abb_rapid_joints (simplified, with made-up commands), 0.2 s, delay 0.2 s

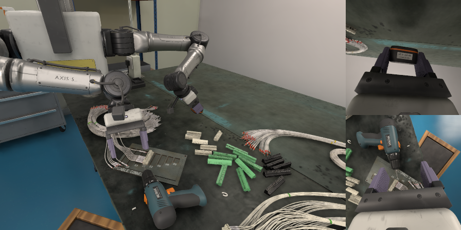R joints 94 -9 -103 80 62 -76 -89, 536 182 135, 54 5 -84, 10 -99 0, 76. L joints 96 96 -122 139 -134 104 -38, 258 514 75, -5 62 -79, -100 -9 -1, 60. Torso joints 253. Base. Camera 925 167 465, -81 29 -51, 32 95 2
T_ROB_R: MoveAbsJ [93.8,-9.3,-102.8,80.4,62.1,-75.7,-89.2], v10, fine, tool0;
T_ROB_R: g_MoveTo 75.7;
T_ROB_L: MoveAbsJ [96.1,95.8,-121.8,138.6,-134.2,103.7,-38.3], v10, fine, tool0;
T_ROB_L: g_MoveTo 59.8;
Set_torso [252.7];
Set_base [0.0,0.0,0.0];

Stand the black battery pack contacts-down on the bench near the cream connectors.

T_ROB_R: MoveAbsJ [93.7,-9.4,-102.8,80.1,62.3,-75.8,-89.4], v10, fine, tool0;
T_ROB_L: MoveAbsJ [89.7,94.0,-126.6,137.2,-141.9,101.1,-32.5], v150, fine, tool0;
T_ROB_L: g_MoveTo 50.2;
